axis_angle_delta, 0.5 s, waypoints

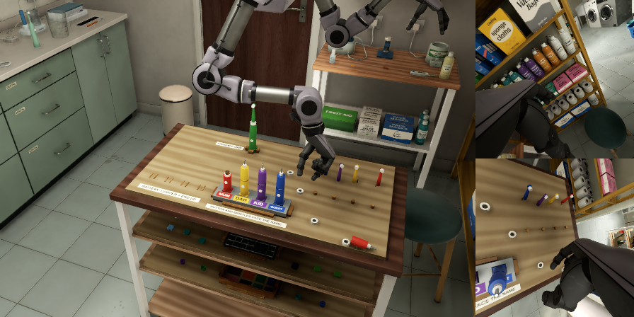R 249 -394 186, -22 -50 -84, 76 45 -47, 26, tips 15 18 124, 23 74 126, 5 43 74, -11 40 66, -27 38 59. L 520 278 461, 0 0 -100, -100 0 0, 96, tips 15 12 123, 26 -105 124, 5 -106 125, -16 -106 122, -40 -102 103. Base. Camera 389 -1402 953, -28 77 -58, 94 35 0

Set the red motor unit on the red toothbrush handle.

right position: 6.7 5.6 -5.4; rotation: 0.79 0.38 0.47 35.0; gripper: 2.6; thumb: 0.0 -0.1 0.0; index: 0.0 0.1 0.0; middle: 0.0 0.0 -0.1; ring: 0.0 0.0 0.0; little: 0.0 0.0 0.0
left position: 0.0 0.0 0.0; rotation: -0.82 0.55 -0.17 0.1
base: 0.0 0.0 0.0
